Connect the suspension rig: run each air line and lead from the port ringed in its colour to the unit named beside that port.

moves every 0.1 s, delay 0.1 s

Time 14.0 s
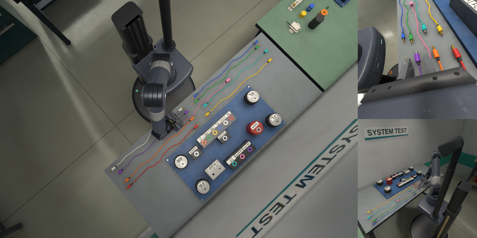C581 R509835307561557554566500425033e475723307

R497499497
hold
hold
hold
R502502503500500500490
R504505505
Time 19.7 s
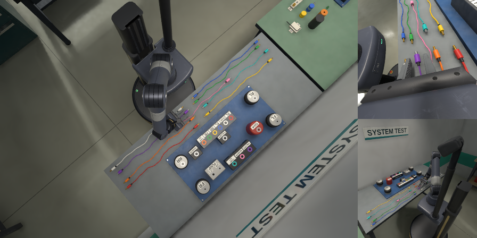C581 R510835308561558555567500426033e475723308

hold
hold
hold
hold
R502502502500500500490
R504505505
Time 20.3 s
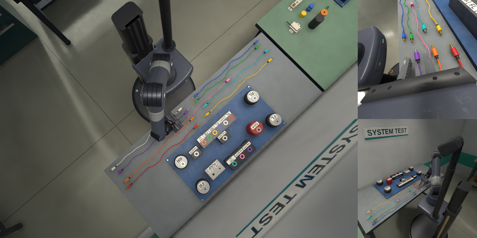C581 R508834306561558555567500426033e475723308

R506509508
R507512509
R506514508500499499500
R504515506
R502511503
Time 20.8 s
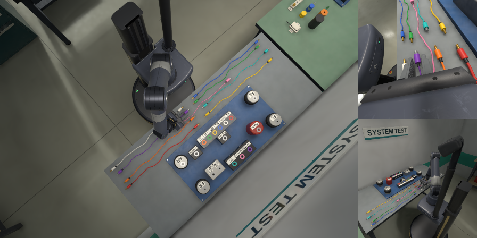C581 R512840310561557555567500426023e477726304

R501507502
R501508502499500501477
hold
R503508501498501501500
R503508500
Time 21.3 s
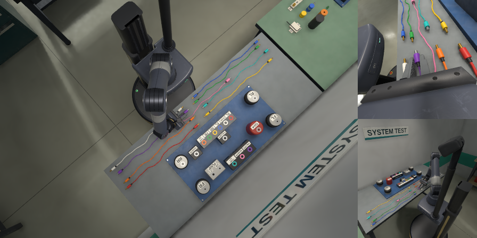C581 R511841311561556556568501426015e477727303

hold
hold
R503506500498500501518
R503505500
hold
R500504504
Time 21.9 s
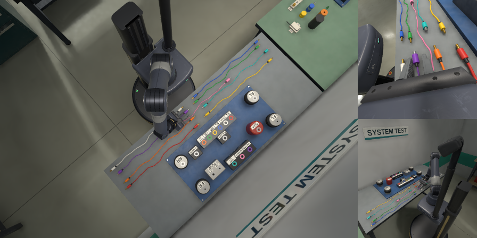C581 R513841309562556555567500426032e477727303

R498499506
R497493505
R495485497499500501500
R492482491
R492487491
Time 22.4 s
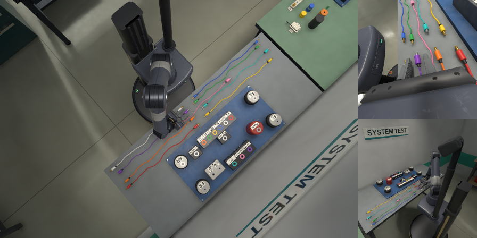C581 R510836309561557555567500426033e476723307

R494495494
hold
hold
hold
R501502502500500500490
R503505504
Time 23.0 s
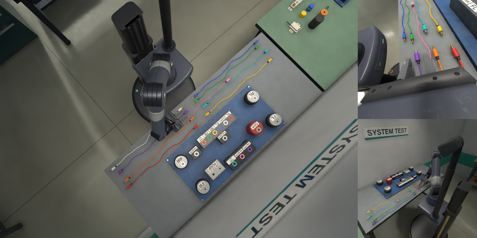C581 R509834307561557555567500426033e475723308

R505509506
R505513506
R504515505
R503515504
R501510502
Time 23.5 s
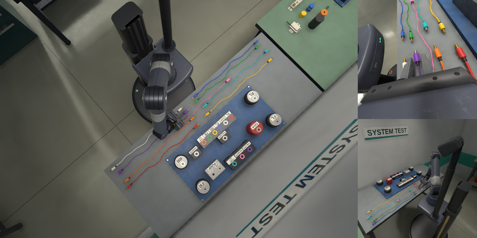C581 R511840309561557555567500426023e476726304

R500507502499500500477
hold
R501508500
R503508499
hold
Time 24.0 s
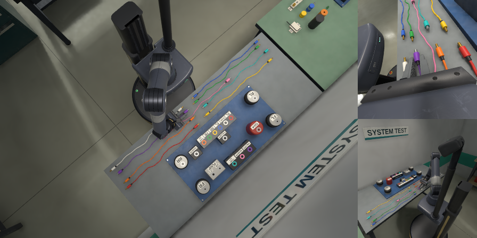C581 R510841310561556556567500426015e476727303

hold
R503506499498501501518
R503505499
hold
R500504502
R498499505
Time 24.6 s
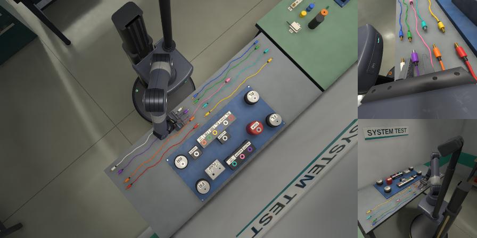C581 R512841309562556555567500425032e476727303

R497493504
R494485497
R491482491
R492487491
R495495494
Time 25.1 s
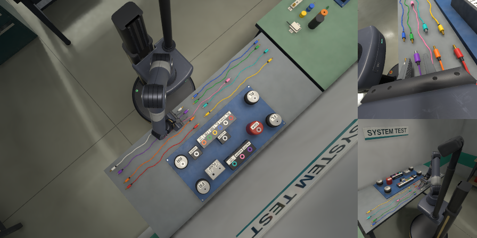C581 R509835307561557555567500426033e475723308

hold
R499500500
hold
hold
R502501502500500500491
R503503505
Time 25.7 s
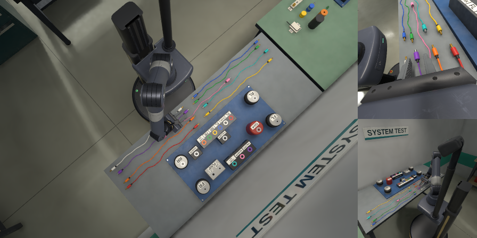C581 R508834306561557555567500426033e474723307

R505507508500499501500
R507510509
R506512507
R503513505
R502510503
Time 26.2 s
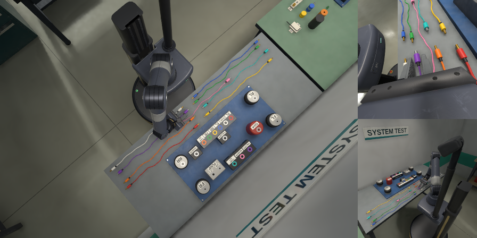C581 R511839310560557556568501426024e476725305

R501505501
hold
hold
R500502500499500500476
hold
hold
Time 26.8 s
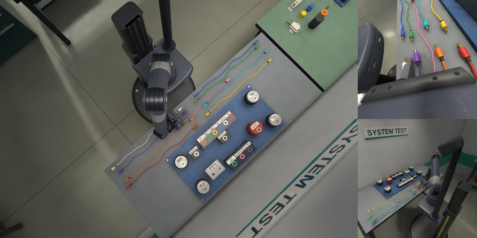C581 R511841311560557556568500427017e476727304

hold
hold
R501502499499500500500
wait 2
R502494500496498503500
R504485503493496506500
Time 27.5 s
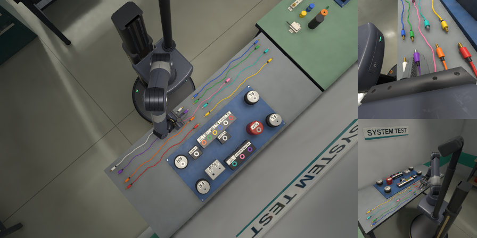C581 R511841311560557556568501427015e477727303

R511476515490493510500
R519470527487490512500
R527471539485489513500
R532476545485489512500
R535479545485490511500
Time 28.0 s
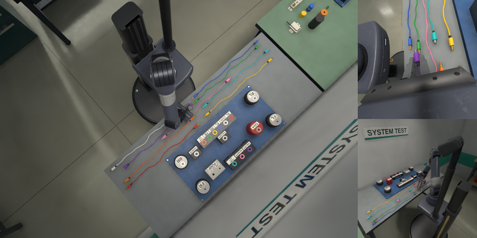C581 R519829321539577549578500437015e487709330

R538480539485490510500
R543480519484490509500
R547480493484489509500
R543483470484489509500
R536487455482490508500
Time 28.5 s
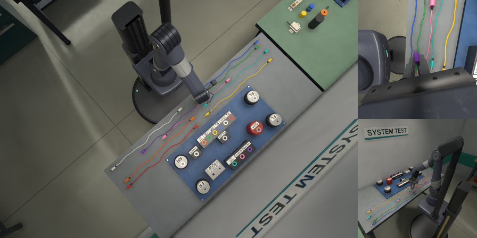C581 R543817332512596525590500456015e492702356

R528490447482490506500
R525492443481489506500
R522494442480489506500
R520495442480489505500
R519496441480489504500
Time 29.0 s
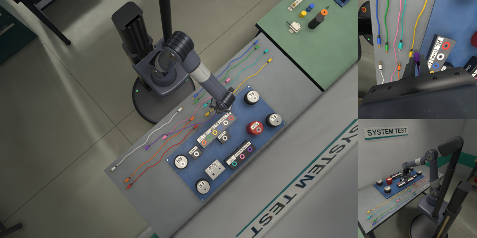C581 R556813306499600496596500473015e502705350

R519498441480490504500
R518502444479490503500
R517507449479489502500
R512513461480489501500
R506517477482491500500
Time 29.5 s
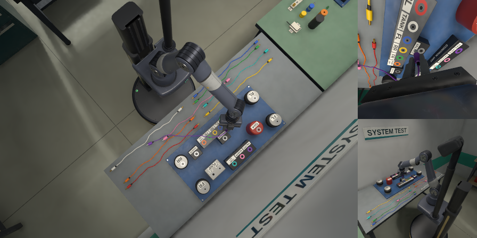C581 R567813276497591460600500493015e513711342

R502513491488493500500
R499508498494496500500
R497504500
R498503500
R498501500500500500500
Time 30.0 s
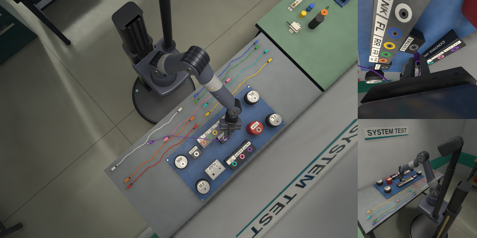C581 R569819270502582443600500503015e517714340

hold
hold
R499500500
hold
hold
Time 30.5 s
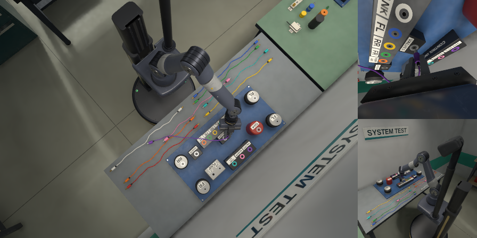C581 R569819270502582443600500503015e517714340

hold
R498499500
hold
hold
hold
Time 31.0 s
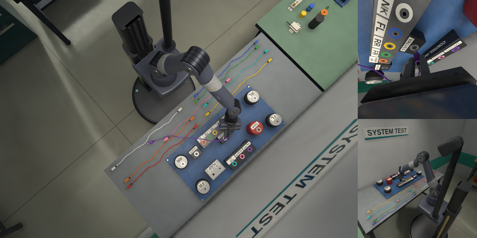C581 R569819270502582443600500503015e517714340

hold
hold
hold
hold
R497503497
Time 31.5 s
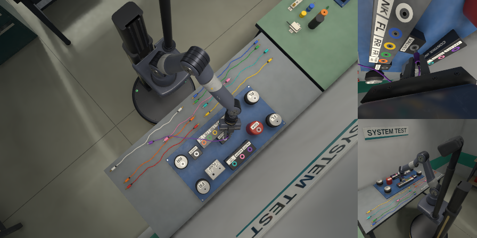C581 R569819270502582443600500503015e517714340

R496506495
R497508496
R499507499
R499507500
R499507500
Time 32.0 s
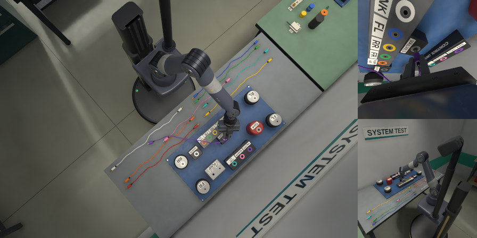C581 R568823268502582443600500503015e518715338

R499506500
R499506500
R499506500500500500500
hold
hold
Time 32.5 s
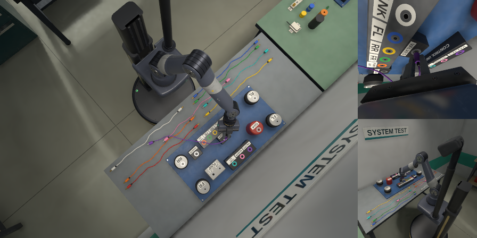C581 R568825268502582443600500503015e520716337

hold
R499507500
R499511500502500500500
R499514500503500500500
R499517499
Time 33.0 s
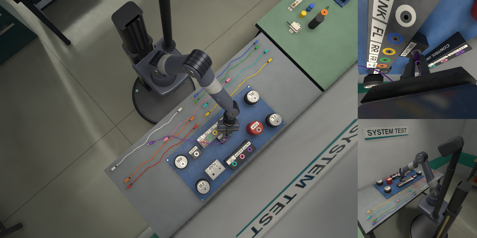C581 R568825268502582443600500503015e520716337

R499516499503500501500
R499516499
R499517500
R498516500
R498512500503500500500
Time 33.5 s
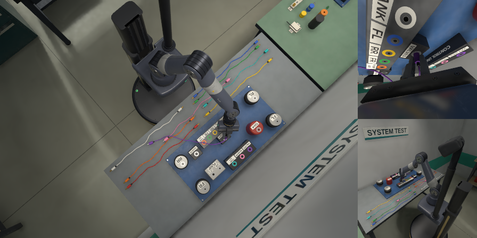C581 R568826268501582442600500503015e521717337

R498506500502500500500
R498502500501500500500
R498498500
R498497501500500500500
hold
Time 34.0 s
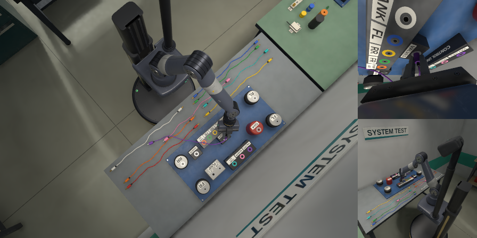C581 R568826268501582443600500503015e520717337

hold
R499499501
hold
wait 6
R499499500500500500511
hold
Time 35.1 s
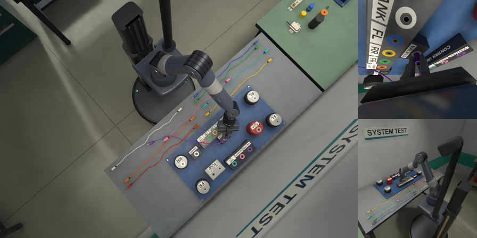C581 R568826268501582442600500503015e520717337

hold
hold
R499500501500500500507
R499495503
R498488507
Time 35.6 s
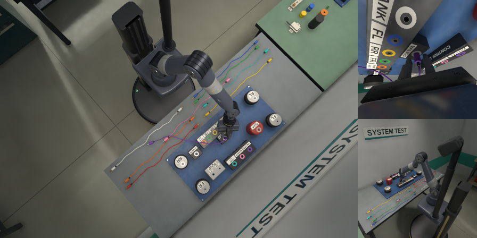C581 R568826268501582442600501503033e520717337

R498478512
R498468518
R497459518503497500500
R494453513507492500500
R480463505511487501500
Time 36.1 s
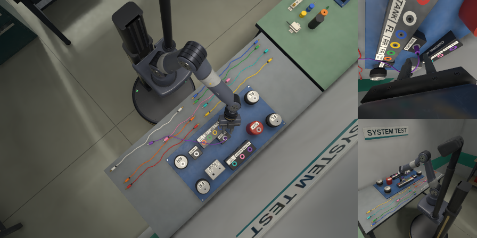C581 R567810276503583445600501507033e508708347

R463482499515482503500
R452497495517478505500
R447504494518476506500
R447508495518475508500
R447509495518475510500
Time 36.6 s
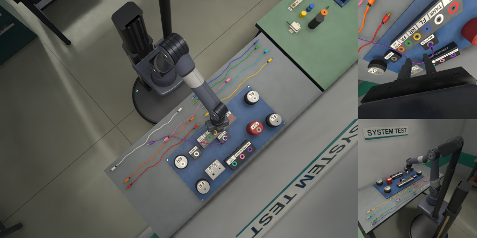C581 R545804275511596474591501542033e494704346

R446511495517475512500
R447512495515475513500
R446513494514475515500
R447514495513476516500
R446515495511476518500
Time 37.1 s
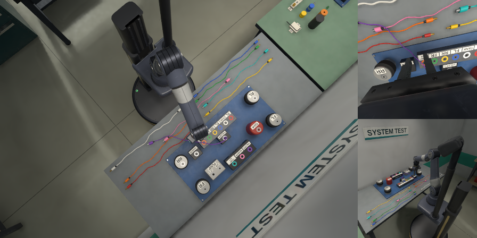C581 R519809272496600503566500575033e492707336

R447515494509476519500
R448515494508475519500
R448516494506475520500
R446517494504475521500
R448518494502475521500
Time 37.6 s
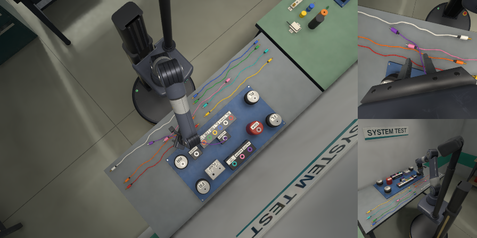C581 R491818270460591511527500596033e493712326

R450519494500475522500
R453521493498475522500
R461522493497476521500
R474521494496477519500
R487517496495480515500
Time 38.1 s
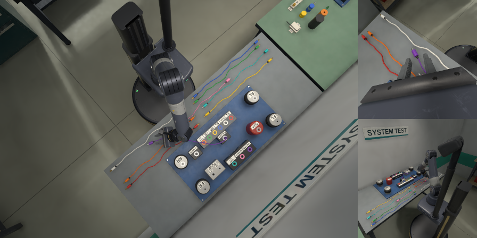C581 R465828267429570488483500599033e493716318

R496510497496487509500
R500504499498494504500
hold
hold
hold
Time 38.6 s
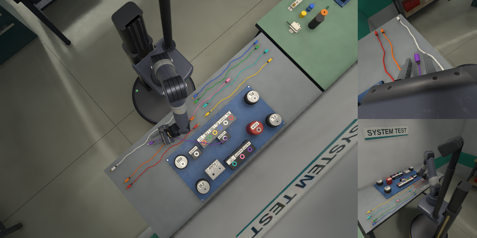C581 R462833266424557470464500593033e497721313

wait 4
R498501499500500500493
R496504497500499500500
R494508495500498500500
R492512495500498500500
R493514496500498500500
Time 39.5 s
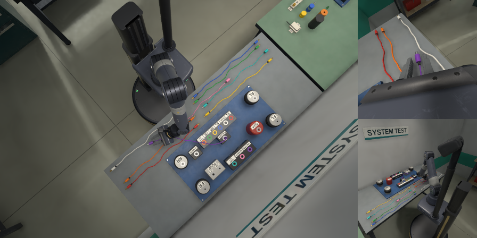C581 R460835264424557469462500593026e496722311

R496514497500498500500
R498509499
R499504500
hold
hold
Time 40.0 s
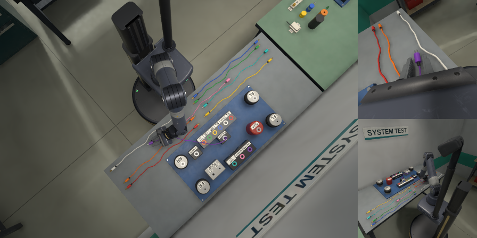C581 R458841263425557467460500592026e496726306

R499501500500499500474
hold
hold
hold
hold
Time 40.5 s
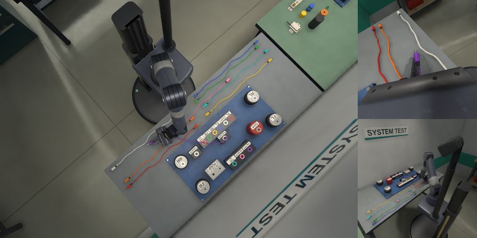C581 R458841263425557467459500591015e496726306

hold
R500493500501505497500
R501482500502510493500
R509468500503516488500
R520460499504520485500
R538461498504522483500
